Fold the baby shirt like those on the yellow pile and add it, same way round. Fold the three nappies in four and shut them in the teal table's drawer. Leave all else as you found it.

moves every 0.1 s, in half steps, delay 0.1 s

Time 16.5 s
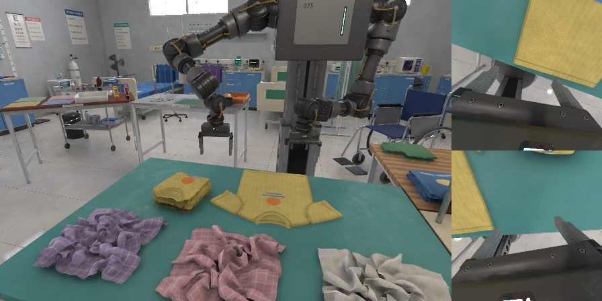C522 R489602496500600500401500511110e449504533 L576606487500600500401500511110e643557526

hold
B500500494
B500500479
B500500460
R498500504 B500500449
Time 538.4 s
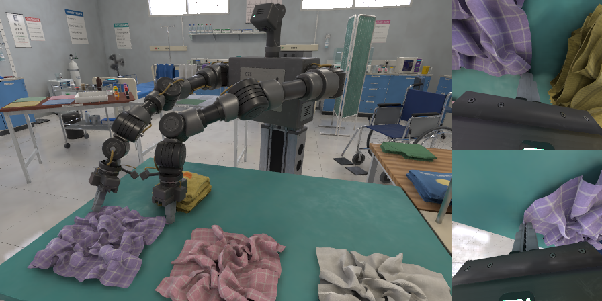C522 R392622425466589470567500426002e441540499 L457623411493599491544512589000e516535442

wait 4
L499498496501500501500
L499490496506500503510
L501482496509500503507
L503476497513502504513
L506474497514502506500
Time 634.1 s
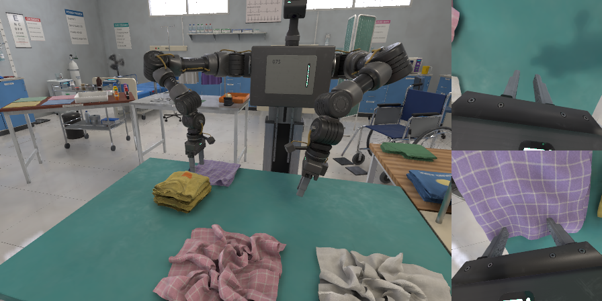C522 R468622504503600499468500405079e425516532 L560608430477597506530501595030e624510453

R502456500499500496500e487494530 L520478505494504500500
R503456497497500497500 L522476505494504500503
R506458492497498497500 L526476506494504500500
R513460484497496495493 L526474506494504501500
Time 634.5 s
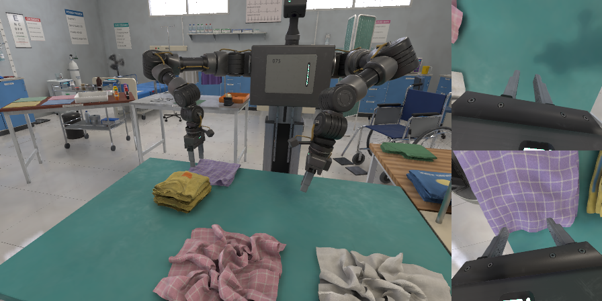C522 R468614504506600498468500405079e423514538 L563604431477597503532504595030e629506453

R524458471497494495500 L528472505492504500500
R535456458493492496486 L528470505492506500500
R544454445491490496500 L528470505494506500500
R550454438488488495492 L529472507494506500500
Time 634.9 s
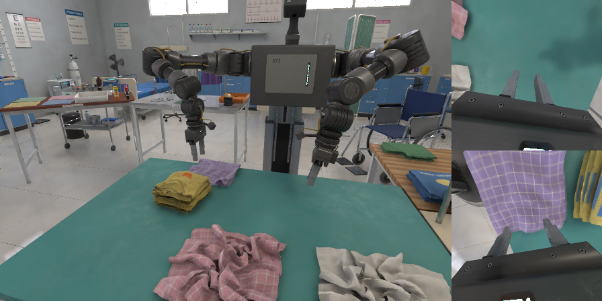C522 R472606499509599496471498404065e423511537 L568599431477597499535509593033e635501453

R555454432488488495500 L528472505494504500500
R558456427488488495492e532470446 L526472506494504500500
R558458427489488497500e535468444 L524474504494504500500
R556462430489486497494 L522476505494504500500
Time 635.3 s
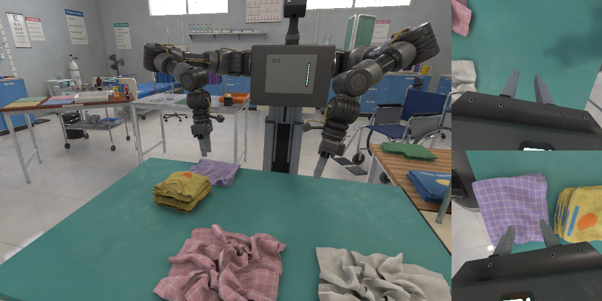C522 R482598487513599489478492403049e428506528 L574594433477597496538513592033e641497454

R551466435489488499500 L521480503496504499500
R547470442489488499496 L517482504496504501500
R536478454491492498500 L514488505
R528484464493494498500 L509490502498502500500
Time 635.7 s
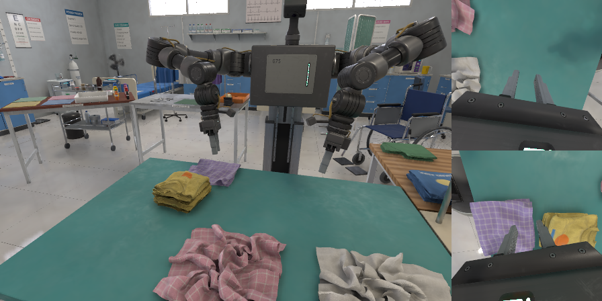C522 R492591474515598484486486402039e435502518 L578590433477597493540516590033e646493455

R515490480 L504494501
hold
hold
hold
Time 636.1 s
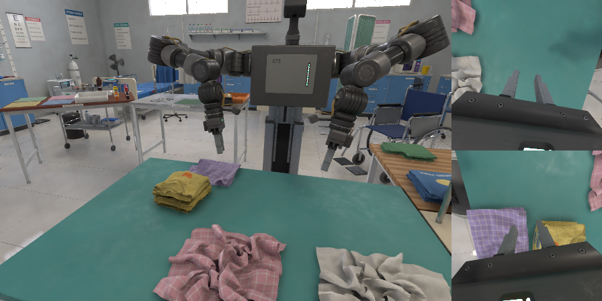C522 R495589469516597481489483402039e437501515 L579589433477597492541517590033e647492456

B504500500
B517500500
B534500501
B546500500
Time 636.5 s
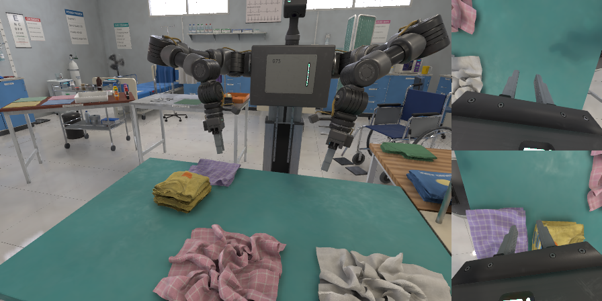C522 R495588468516597481489482402039e436501513 L579588432477597492541517590033e647492453

B550500500
B545500499
B532500500
hold
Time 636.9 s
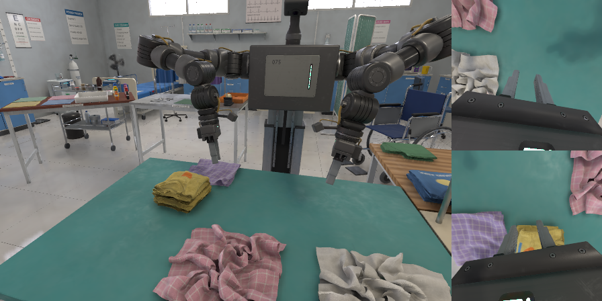C522 R491590447516597482489484402039e433501494 L575590411477597493541516590033e644492435

hold
hold
hold
L499502496
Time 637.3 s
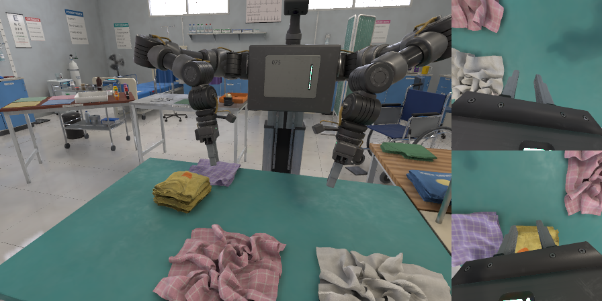C522 R491589446516597481489483402039e432501491 L574588410477597492541517590033e643492432

hold
hold
hold
R501496506
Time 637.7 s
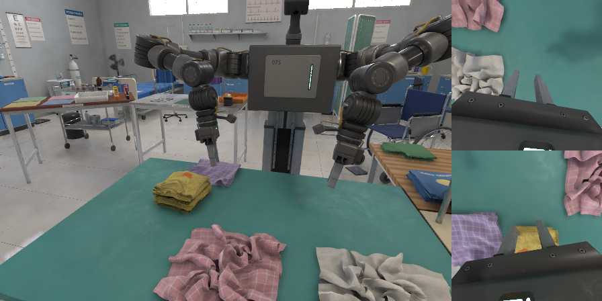C522 R491589444516597482489483402039e432501491 L574589409477597493541516590033e643492432

hold
hold
R499502496
R498500492501496504500 L495500497497506497500
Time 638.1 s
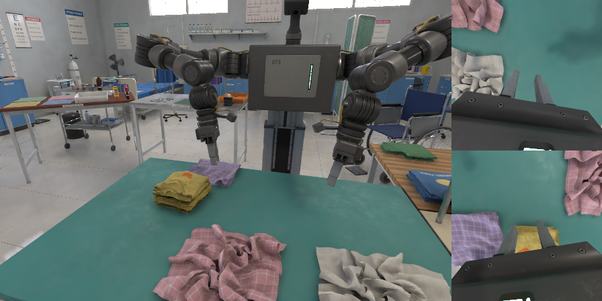C522 R491589445516597481489483402039e432501491 L574589409477597492541517590033e643492432

R496498484501492506500 L491500496496510493500
R496500474502490510500 L485502491493516489500
R494502467502488510500 L482506486493520489500
R492502461501484514500 L480506485491524488500
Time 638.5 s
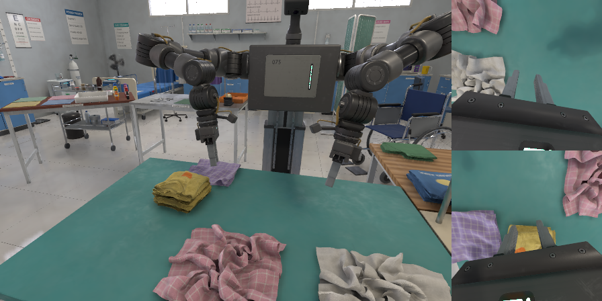C522 R490589443514598483494484402039e434500488 L573589409480598491546517587033e639492432

R490502459501482514497 L477506483490528486500
R491502455502480516500 L473506484490530484500
R488502453504480516500 L471508483490532484500
R487504450504478517500 L468510479489534482500
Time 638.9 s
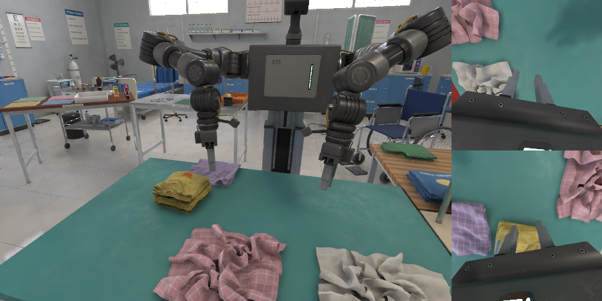C522 R489590435507599486506485401036e440499482 L569590405486598489562517577033e629491432

R489504449504478516500 L469512477489534482500
R489504447504478516500 L468512479491536482500e434518506
R487504450506478515500 L468512479491536482500e437528505
R487504450506476515497 L466512480492538484500
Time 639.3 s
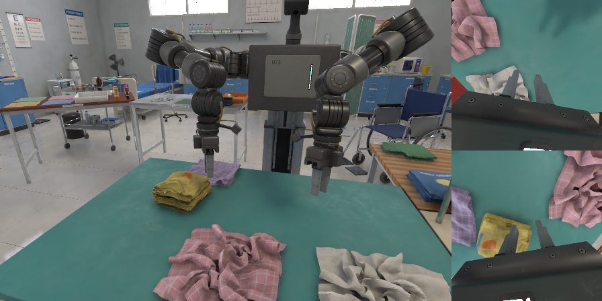C522 R486590425499599489521489403036e449498475 L563592401495599484579514560033e616492433

R490506451505476513500 L467514477492536484500e441524511
R490506453505476513500 L468514479492536485500e445528510
R489506457505478511500 L468514481494534485500e451532510
R490506461504480509500 L470514481495534487500e457534509
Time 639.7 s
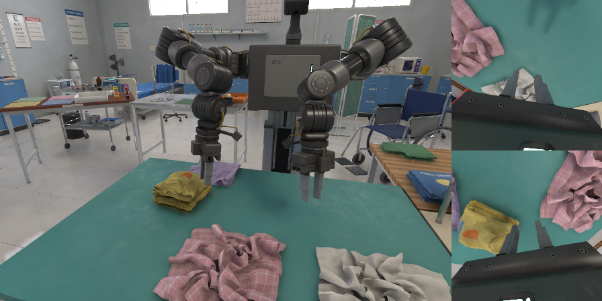C522 R484591416492599492536496407033e459498468 L557595397501598480592507539033e605497435

R491508465504480507500 L470516481495532489500e463534509
R493510471501482504500 L473516482496530493500e471530507
R491512473500482502500 L473518484495530495500e475528506
R492516475500484502500 L473520484493530498500e482530502
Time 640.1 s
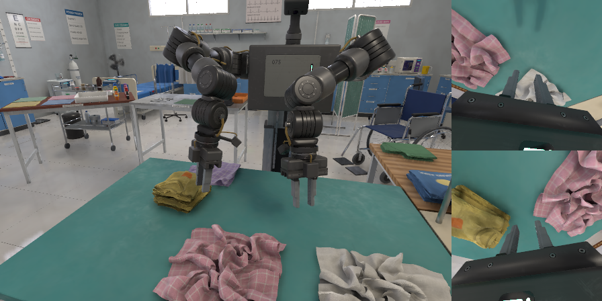C522 R482593409488599494548500412033e466499464 L551598394504597477598500519033e597503437

R492524477500484502500 L471526485491532498500
R492534477499484502500e508530492 L471530483492532500500
R491540480498482500500e504540493 L471532483490534501500e496536499
R489542480498482500500 L471534483490532502500
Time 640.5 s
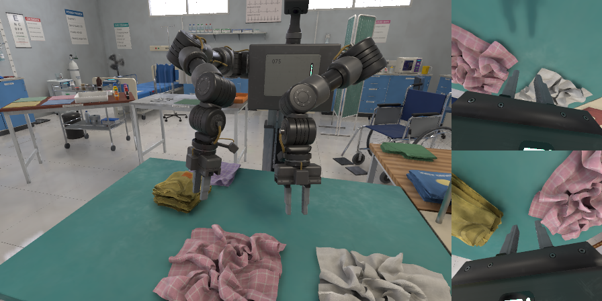C522 R481597405488599493557501418033e469502462 L546602391500596472600499498033e594508437

R489542482498484500500 L471532485488532503500
R492544484499484502500 L473534484489530505500
R492542485497486503500 L476530487489528505500e509532494
R493540487497488503500 L479530489489524505500e515542492
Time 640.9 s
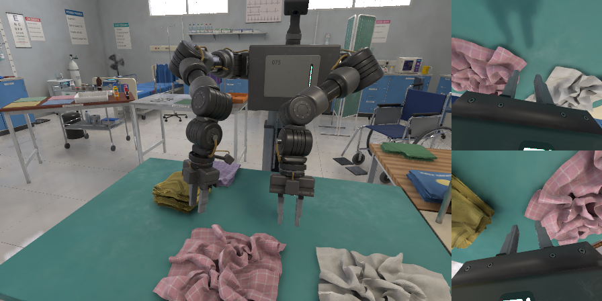C522 R479605401488599491566501425033e470509461 L541608388493594467597500477033e594514437

R493534489498490500500e500536498 L481526490489520505500e515538492
R494528491498492500500 L485522491490516502500e510528498
R495520495498494500500 L490514494494512501500
R498512499 L493506498496506501500
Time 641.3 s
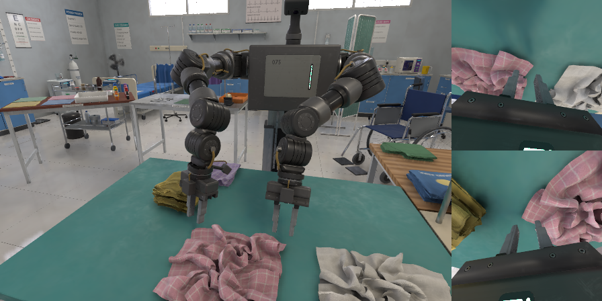C522 R478612399488599489571501430033e471515460 L537614386485591462593500464033e596521436

R500504500
L500500500
hold
hold
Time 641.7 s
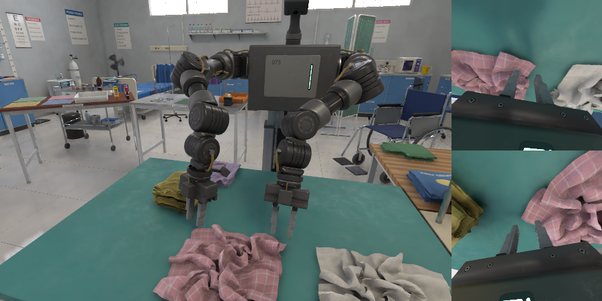C522 R477614399488598488572500431033e471517460 L536615385484591461592500462033e596522436

R500508500 L500506498
R498518499 L501514498
R497530497 L503522495e502528501
R497534497 L503526495e502536501
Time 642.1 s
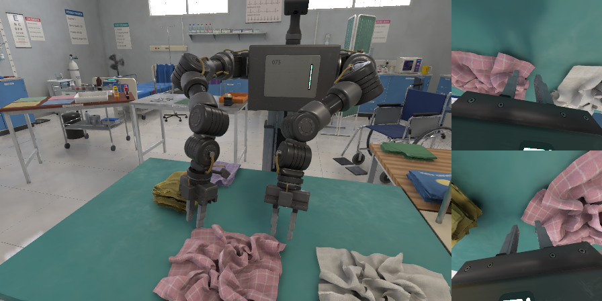C522 R477616399488598488572500431033e472518460 L536616385484591461592500462033e596523436

R499534496 L503526495e503530503
R497524497 L503520497
R498516500 L501510498
hold
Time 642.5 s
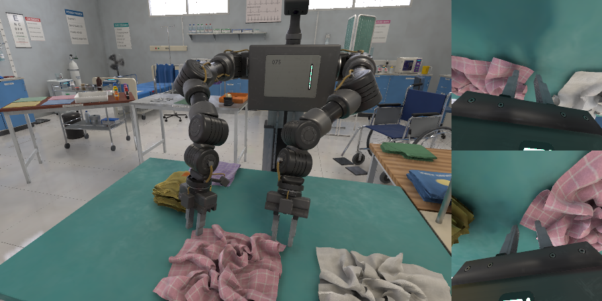C522 R477621398488598488572500431033e474522459 L537621384484591461592500462033e596528437

hold
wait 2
R500500500 L500502500
R500502500 L500504500
R500504500 L500504500
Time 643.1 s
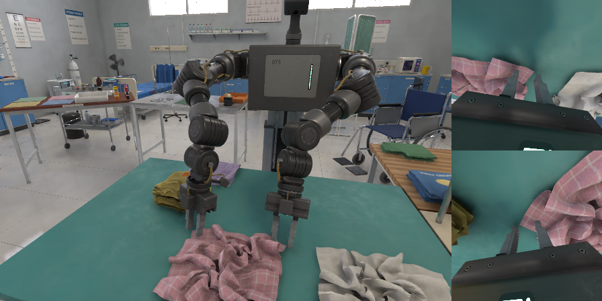C522 R477622398488598488572500431033e474523459 L537621384484591461592500462033e596529437

R500506500 L500504498
R500506498 L500504498
L500504498
R500504500 L500504498
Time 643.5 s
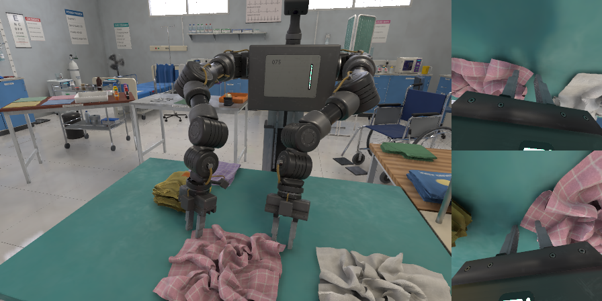C522 R476623398488598488572500431033e474524459 L537622384484591461592500462033e595530437

R500504500500500500496 L500504498500500500497
R500506500 L500504498
R500506500500500500492 L498504499
L500504498500500500496
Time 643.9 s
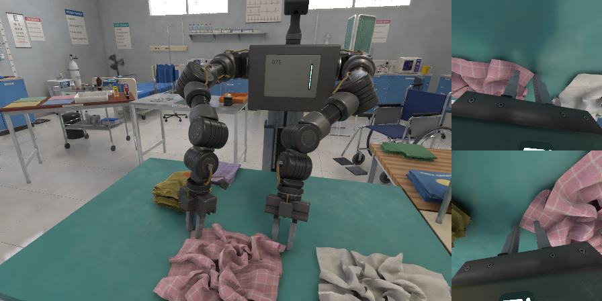C522 R477623398488598487572500431026e474524459 L537622383484591461592500462030e595530438

hold
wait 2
L500506498
hold
L500506500
